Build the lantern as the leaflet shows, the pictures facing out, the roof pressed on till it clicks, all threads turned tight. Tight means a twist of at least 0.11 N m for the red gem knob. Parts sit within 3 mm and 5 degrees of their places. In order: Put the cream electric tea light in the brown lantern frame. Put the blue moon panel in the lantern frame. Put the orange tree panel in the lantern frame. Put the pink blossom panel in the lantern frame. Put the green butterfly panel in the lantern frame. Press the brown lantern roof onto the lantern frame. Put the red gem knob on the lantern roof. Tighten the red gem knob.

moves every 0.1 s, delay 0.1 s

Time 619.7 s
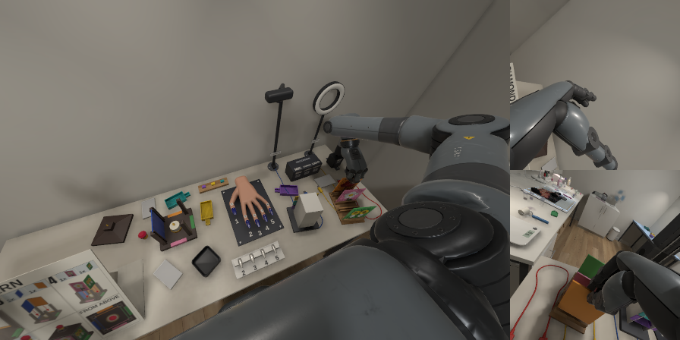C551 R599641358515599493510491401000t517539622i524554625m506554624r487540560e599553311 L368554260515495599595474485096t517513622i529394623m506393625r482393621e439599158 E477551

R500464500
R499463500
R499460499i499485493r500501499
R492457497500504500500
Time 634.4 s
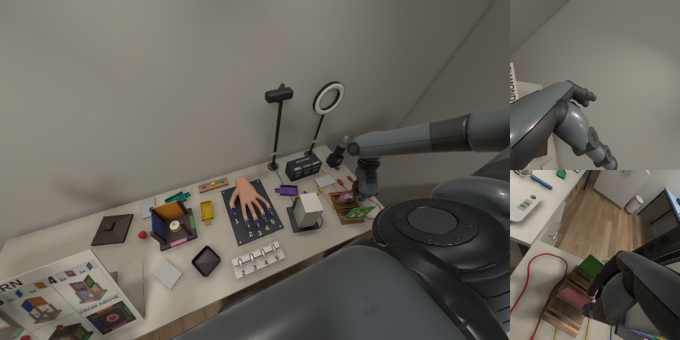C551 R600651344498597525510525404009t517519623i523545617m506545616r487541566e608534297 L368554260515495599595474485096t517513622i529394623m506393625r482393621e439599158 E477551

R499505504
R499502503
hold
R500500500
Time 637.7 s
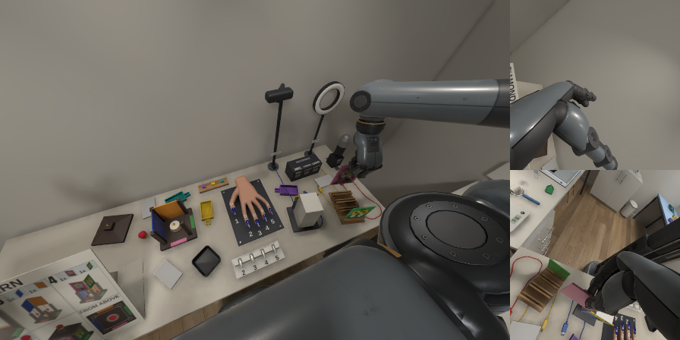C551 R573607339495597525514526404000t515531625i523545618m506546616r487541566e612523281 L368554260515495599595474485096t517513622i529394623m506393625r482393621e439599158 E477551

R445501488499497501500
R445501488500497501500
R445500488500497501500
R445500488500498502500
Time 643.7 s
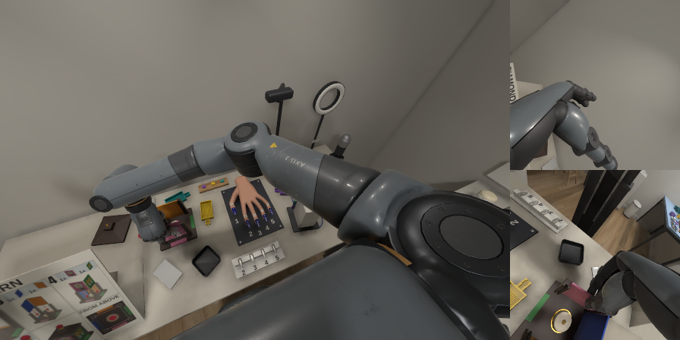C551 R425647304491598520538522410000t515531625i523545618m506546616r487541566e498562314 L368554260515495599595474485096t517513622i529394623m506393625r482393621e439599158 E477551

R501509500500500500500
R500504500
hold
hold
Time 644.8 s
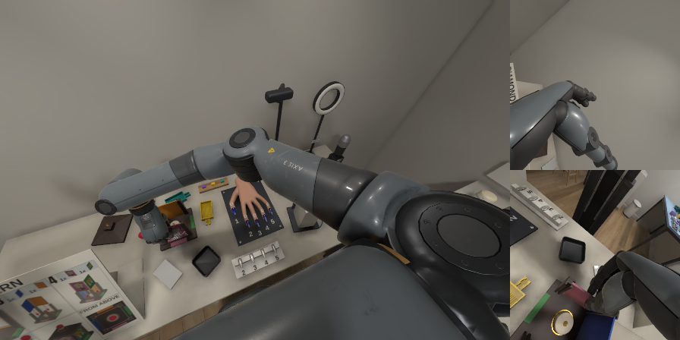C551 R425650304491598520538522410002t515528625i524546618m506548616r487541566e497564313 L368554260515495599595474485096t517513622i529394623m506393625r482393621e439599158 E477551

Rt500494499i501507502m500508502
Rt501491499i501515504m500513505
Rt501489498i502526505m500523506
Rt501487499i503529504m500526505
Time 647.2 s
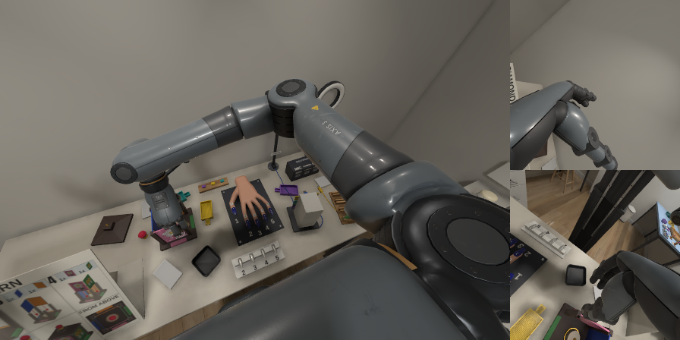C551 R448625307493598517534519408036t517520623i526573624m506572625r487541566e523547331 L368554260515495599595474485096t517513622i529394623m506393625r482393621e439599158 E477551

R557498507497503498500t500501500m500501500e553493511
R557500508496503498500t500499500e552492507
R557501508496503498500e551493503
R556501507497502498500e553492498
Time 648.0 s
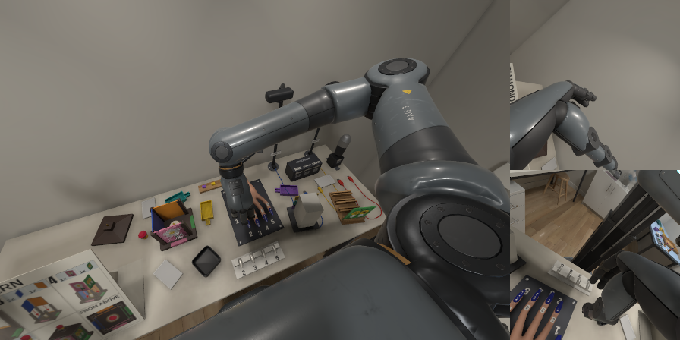C551 R497624314496600509527510404036t517521623i526573625m506573625r487541566e569539330 L368554260515495599595474485096t517513622i529394623m506393625r482393621e439599158 E477551

R556500508497502498500
R555500507497502498500
R555500507497503498500
R556500507497503499500
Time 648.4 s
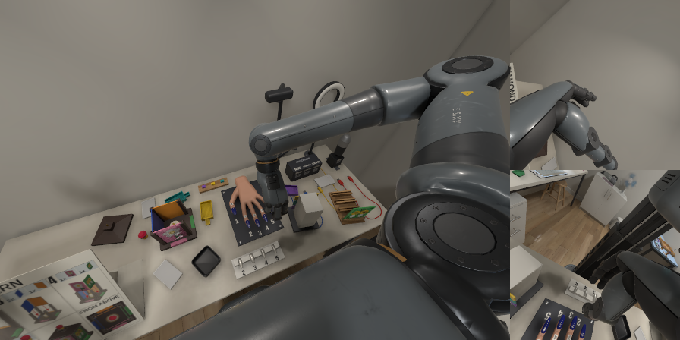C551 R521624317498600505523505403036t517521623i526573625m506573625r487541566e589535319 L368554260515495599595474485096t517513622i529394623m506393625r482393621e439599158 E477551

R556500508497503499500
R556500508497502498500
R556500508497502498500
R555500508498503499500
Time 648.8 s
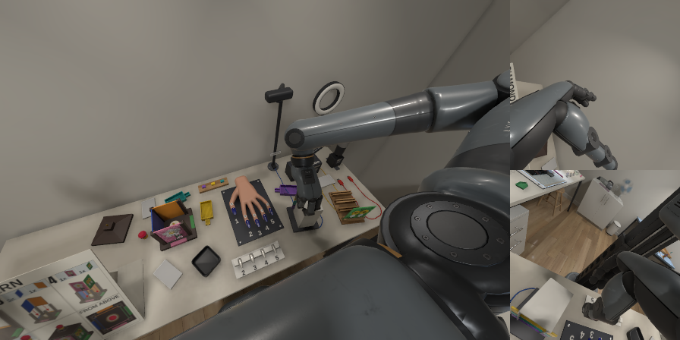C551 R545624320499600501519501402036t517521623i526573625m506573625r487541566e602531305 L368554260515495599595474485096t517513622i529394623m506393625r482393621e439599158 E477551

R556500508498503499500
R556500507497503499500
R556500507497502499500
R556500508497502498500
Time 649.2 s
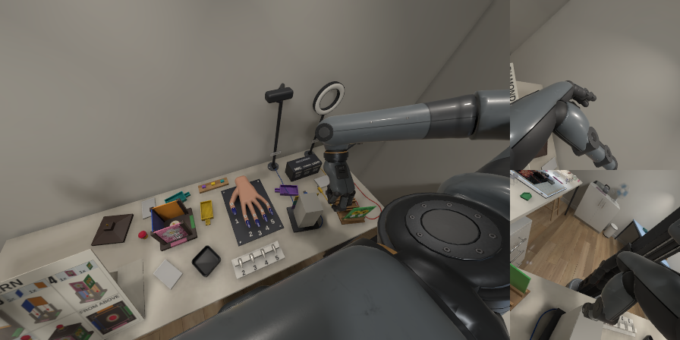C551 R569624323499600497515497401036t517521623i526573625m506573625r487541566e608528293 L368554260515495599595474485096t517513622i529394623m506393625r482393621e439599158 E477551

R555501508497503498500
R553507508497503499500
R552515507498502499500
R544521506498502499500
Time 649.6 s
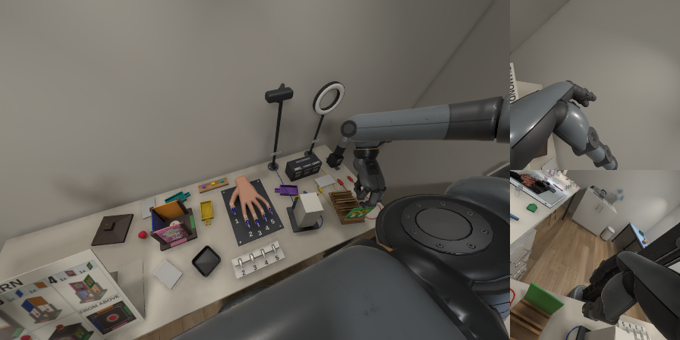C551 R592627327500600493511493401036t517521623i526573625m506573625r487541566e610527290 L368554260515495599595474485096t517513622i529394623m506393625r482393621e439599158 E477551

R532523505
R518518503
R507509501500500499500
hold
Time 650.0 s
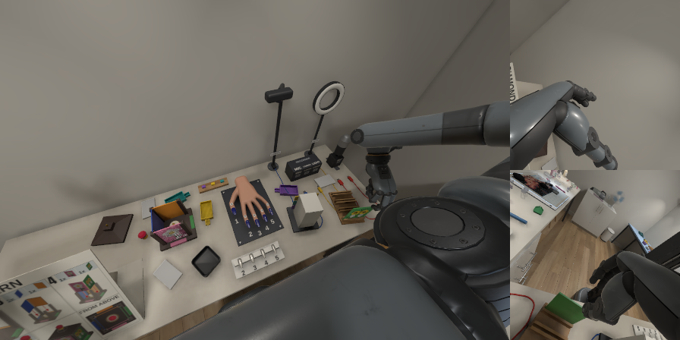C551 R602635328500600491510491401036t517521623i526573625m506573625r487541566e609530293 L368554260515495599595474485096t517513622i529394623m506393625r482393621e439599158 E477551

hold
hold
hold
R500504501t500502500i500497500m500497500
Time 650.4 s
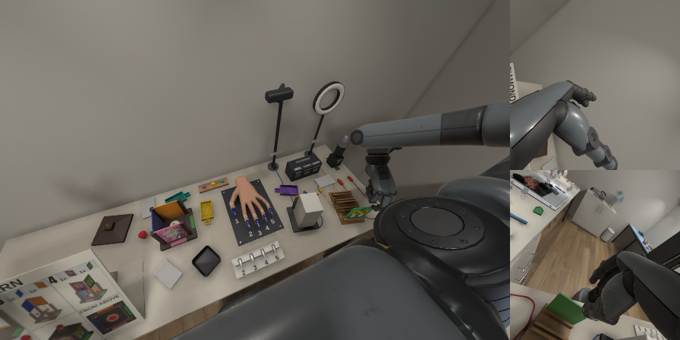C551 R602635328501600491510491401036t517521623i526573625m506573625r487541566e609530293 L368554260515495599595474485096t517513622i529394623m506393625r482393621e439599158 E477551

R500508500t500508500i499492500m500492500
R500510500t500506500i499494500m500494500
R500510500t500507499i500497499m500497499r500500499
R500509500t500499501i500498500m500498500r500499500
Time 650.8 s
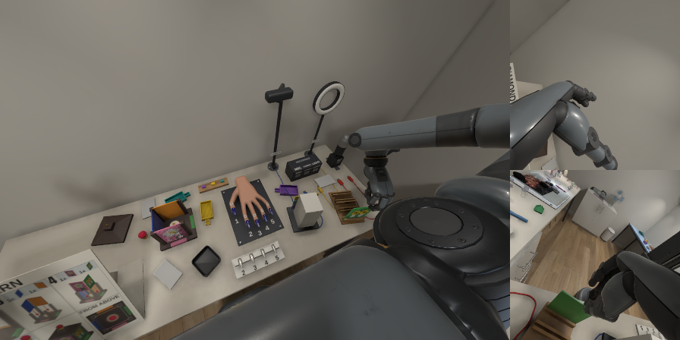C551 R602638328501600491510491401023t517527623i525566624m506567624r487541566e609532295 L368554260515495599595474485096t517513622i529394623m506393625r482393621e439599158 E477551

R500509500t500502500i500496500m500495500
R500510500t500502501m500496501r500500501
R501510500t500504500i500497500m500496500
R501509500t500502500i500499500m500499500e496502507
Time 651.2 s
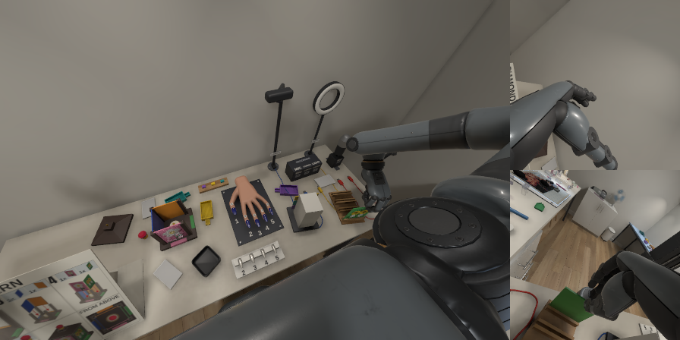C551 R602643328501600491510491401017t517529624i525562625m506563625r487540567e608534297 L368554260515495599595474485096t517513622i529394623m506393625r482393621e439599158 E477551

R500509500t501511497i500494499m500494498r500500498
R499509501t500502500i500499500m500499500r500500499
R500510499t500506499i500497499m500497499
R500513500t499496502i500503501m500503501r500500501
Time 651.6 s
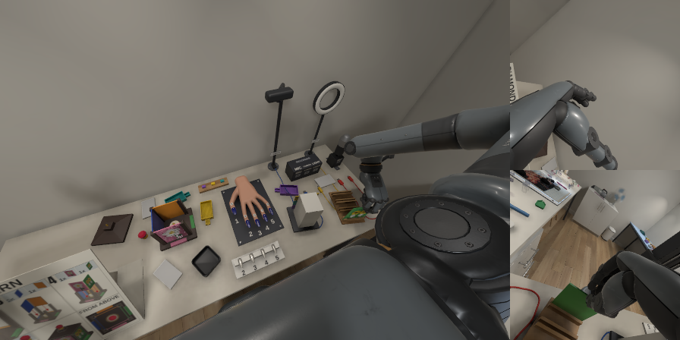C551 R602647328501600491510491401008t517535623i525560624m506559624r487540566e606535300 L368553260515495599595474485096t517513622i529394623m506393625r482393621e439599158 E477551

R500514500t499497501
R500509500
Rt500499500
hold
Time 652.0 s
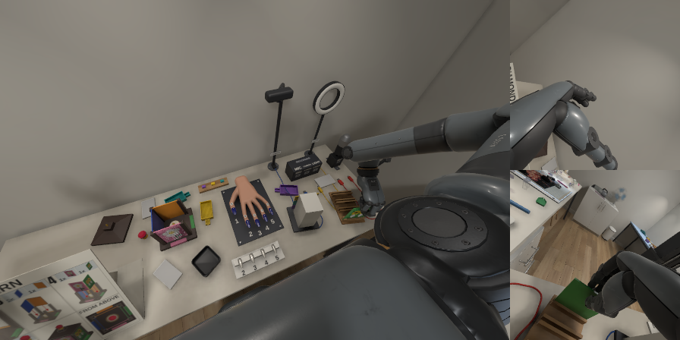C551 R602650328501600491510491401013t517532624i525562625m506562625r487540567e605537302 L368553260515495599595474485096t517513622i529394623m506393625r482393621e439599158 E477551

hold
Rt500506500i499494500m500495500
hold
Ri499493500m500495500
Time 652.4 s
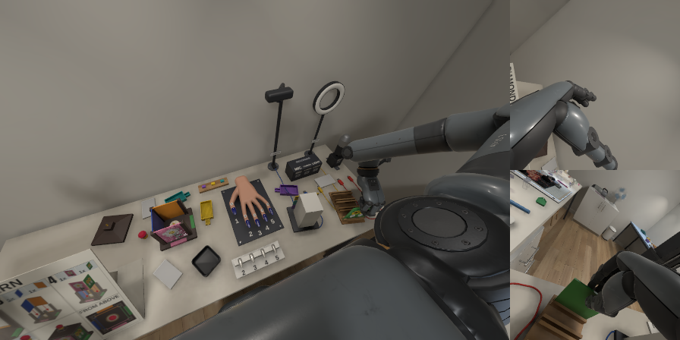C551 R602650328501600491510491401005t517536624i524558625m506558625r487540567e605537302 L368553260515495599595474485096t517513622i529394623m506393625r482393621e439599158 E477551

Rt500505500i499493499m500494500
R500495500m500495500
R500486500t501505498m500498498
R500476500t502517493i499492496m500494496r500500498
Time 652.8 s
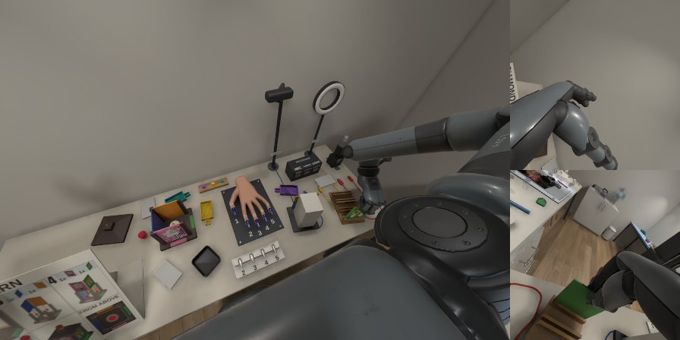C551 R602648328501600491510491401001t516537624i524554625m506555625r487540567e606535300 L368553260515495599595474485096t517513622i529394623m506393625r482393621e439599158 E477551

R500469499t504527488i499487494m500490494r500500497
R500465499t504528486i499485493m500488493
R500464500t504527487r500500497
R499462500r500500497
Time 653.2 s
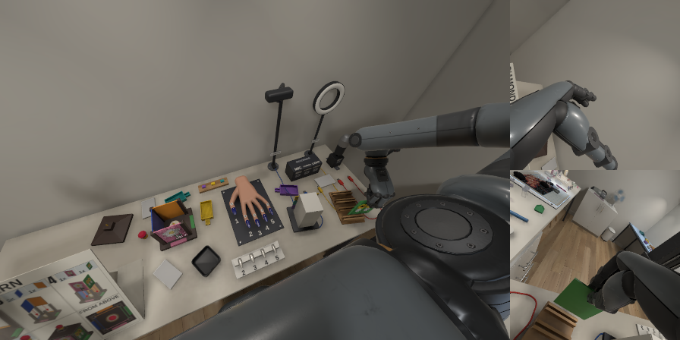C551 R602633328501600492510492401000t516540623i524554625m506554624r487540563e609529293 L368553260515495599595474485096t517513622i529394623m506393625r482393621e439599158 E477551

R498460501i499484493m500488494
R491458503r500500497
R480456506
R471455510
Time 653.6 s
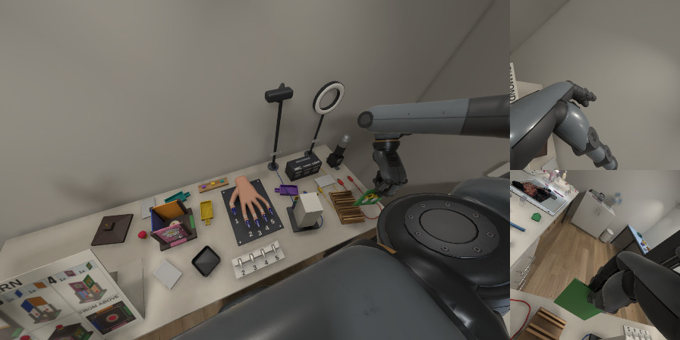C551 R598615329501600492510492401000t516540623i524554625m506554624r487540560e611525285 L368553260515495599595474485096t517513622i529394623m506393625r482393621e438599158 E477551

R467457512r500501498
R464458513
R464459513
R461464512t505526488r500501499
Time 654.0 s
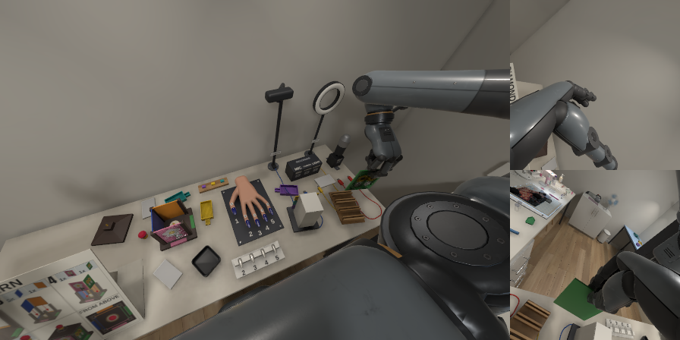C551 R583596334501600492510492401000t516540623i524554625m506554624r487541558e610524287 L368553260515495599595474485096t517513622i529394623m506393625r482393621e439599158 E477551

R456472512
R451483508
R447493501
R445499491
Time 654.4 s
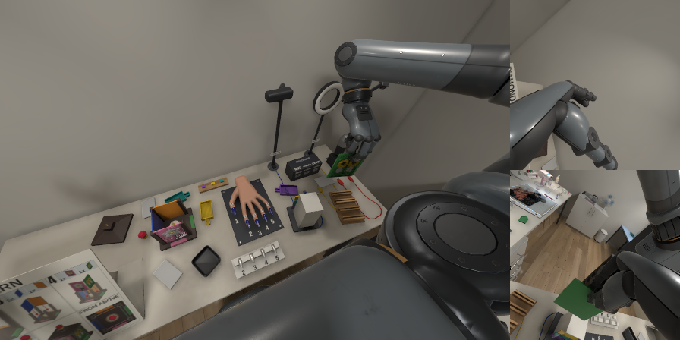C551 R563588337502600491510491401000t516540623i524554625m506554624r487542557e606525297 L368553260515495599595474485096t517513622i529394623m506393625r482393621e439599158 E477551

R448500482500500501500e490499516
R452500473e491496512
R454500467
R460501467
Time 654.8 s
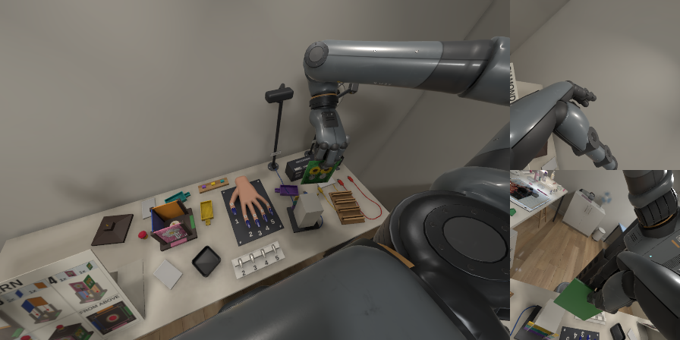C551 R541588327502600491510491401000t516540623i524554625m506554624r487542557e602525303 L368554260515495599595474485096t517513622i529394623m506393625r482393621e439599158 E477551

R469501474
R480501483
R492501492
hold
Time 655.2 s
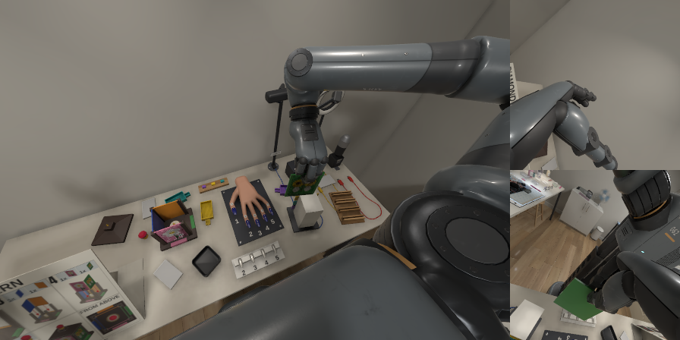C551 R532588319501600491510491401000t516540623i524554625m506554624r487542557e600524305 L368554260515495599595474485096t517513622i529394623m506393625r482393621e439599158 E477551

R501500500
hold
R500498500 L500498500
R500494500e500492499 L500494500e499494500
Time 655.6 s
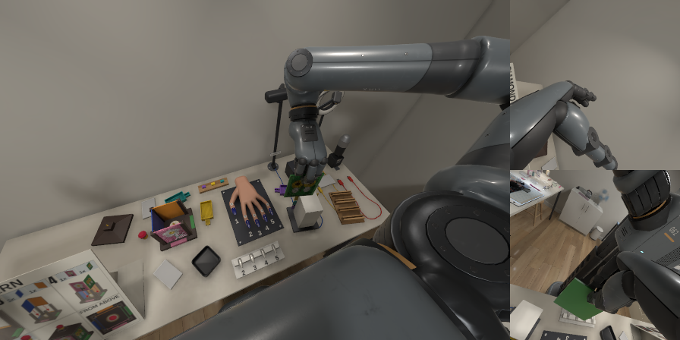C551 R532588319501600491510491401000t516540623i524554625m506554624r487542557e600524305 L368554260515495599595474485096t517513622i529394623m506393625r482393621e439599158 E477551

R500487500e499485500 L500487500e500487500
R500480500e500480500 L500481500e500481500
R500475500e500478500 L500476500e497478499
R500474500e500478499 L500474500e496477499
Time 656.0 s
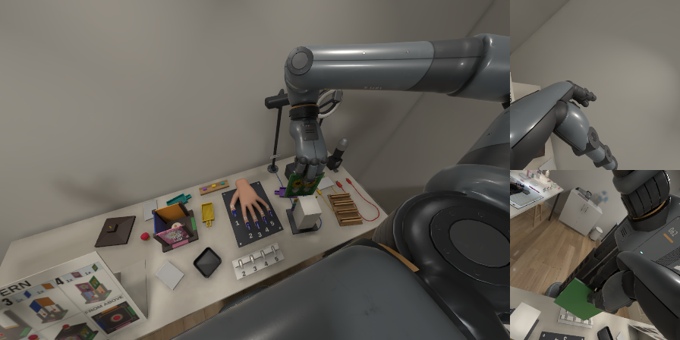C551 R532587319501600491510491401000t516540623i524554625m506554624r487542557e600524305 L368553260515495599595474485096t517513622i529394623m506393625r482393621e438599158 E477551

R500477500e500479500 L500477500e499478500
R500479500e500479500 L500478500e500479500
R500479500e500479500 L500478500e500479500
R500479500e500479500 L500479500e500479500
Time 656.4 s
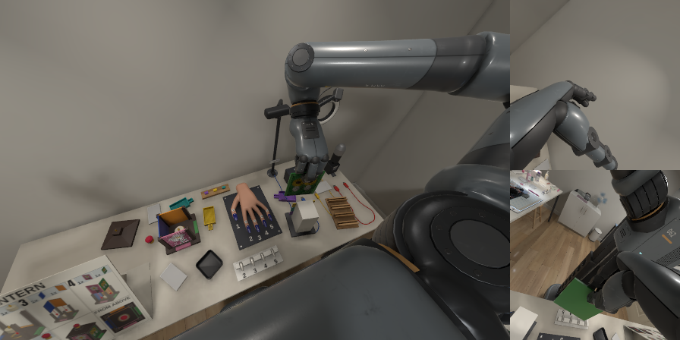C551 R532586319501600491510491401000t516540623i524554625m506554624r487542557e600524305 L368552260515495599595474485096t517513622i529394623m506393625r482393621e437598158 E477551

R500479500e500479500 L500480499e501479500
R500480500e500480500 L500481499e501480500
R500480499e500480500 L500480500e500480500
R500481499e500480500 L500481500e501481501
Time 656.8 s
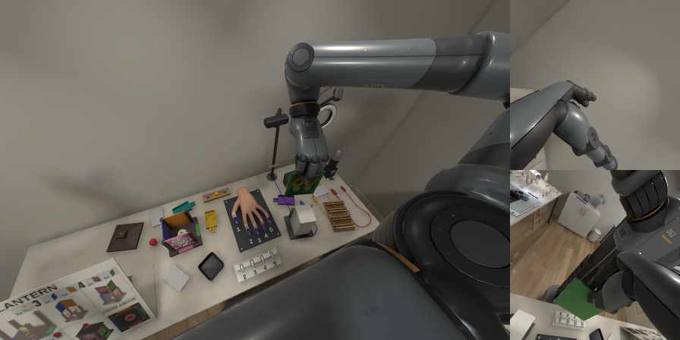C551 R532586319501600491510491401000t516540623i524554625m506554624r487542557e600524305 L368552260515495599595474485096t517513622i529394623m506393625r482393621e437598158 E477551

R500481500e500480500 L500480500e501480501
R500482500e500479501 L500481500e502480501
R500485500e499480501 L500486500e505482502
R500492500 L500493500e504490501
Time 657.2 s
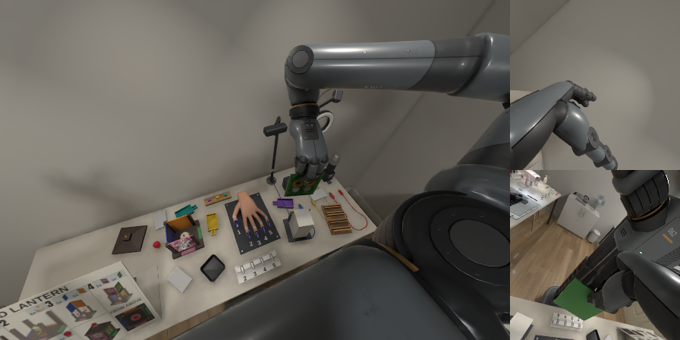C551 R532588319501600491510491401000t516540623i524554625m506554624r487542557e600524305 L368553260515495599595474485096t517513622i529394623m506393625r482393621e438599158 E477551

hold
hold
hold
hold
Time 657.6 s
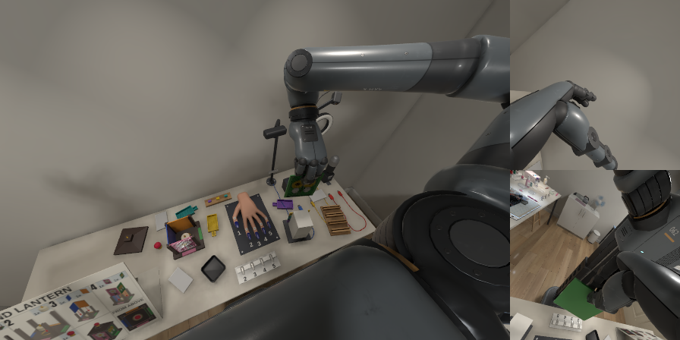C551 R532588319501600491510491401000t516540623i524554625m506554624r487542557e600524305 L368554260515495599595474485096t517513622i529394623m506393625r482393621e439599158 E477551

hold
B500500503
B500500510
B500500521
L499500499 B500500532
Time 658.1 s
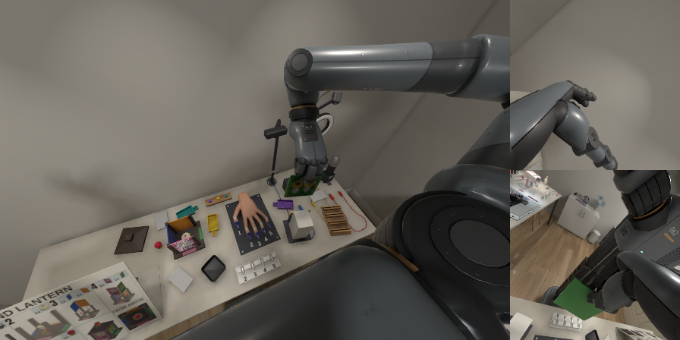C551 R532588319501600491510491401000t516540623i524554625m506554624r487542557e598524306 L368554260515495599595474485096t517513622i529394623m506393625r482393621e439599158 E477551

R498499500 B500500542
B500500550
L499500499 B500500558
B500500564
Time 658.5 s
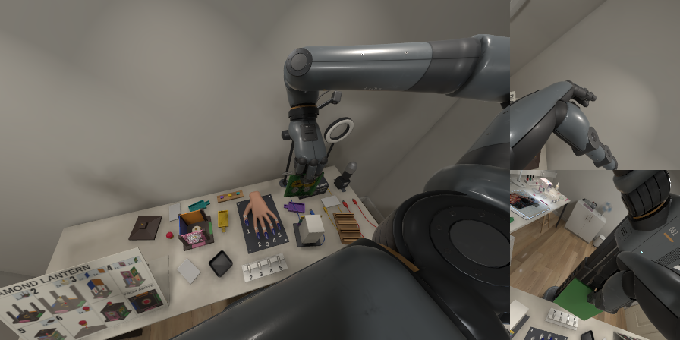C551 R532588319501600491510491401000t516540623i524554625m506554624r487542557e597524307 L368554260515495599595474485096t517513622i529394623m506393625r482393621e440599157 E477551

B500500570
L500499499 B500500575
B500500578
R499500500500499500500 L500500499 B500500581
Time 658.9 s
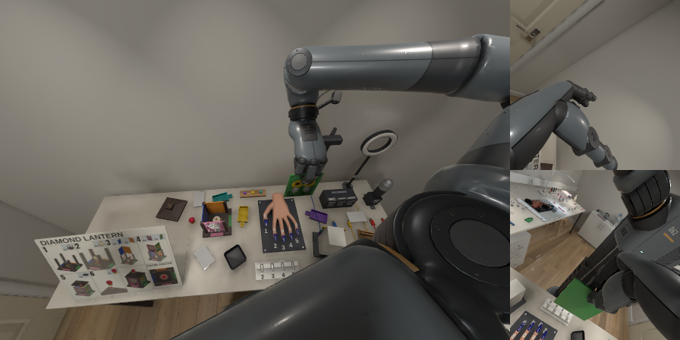C551 R532588319501600491510491401000t516540623i524554625m506554624r487542557e597524308 L368553260515495599595474485096t517513622i529394623m506393625r482393621e440599156 E477551

B500500583
B500500582
B500500580
B500500576
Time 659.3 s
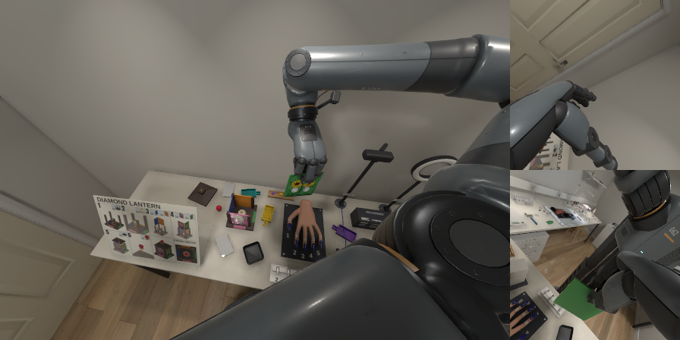C551 R532588319501600491511491401000t516540623i524554625m506554624r487542557e597524308 L368554260515495599595474485096t517513622i529394623m506393625r482393621e441599156 E477551

B500500572
B500500566
B500500559
B500500552
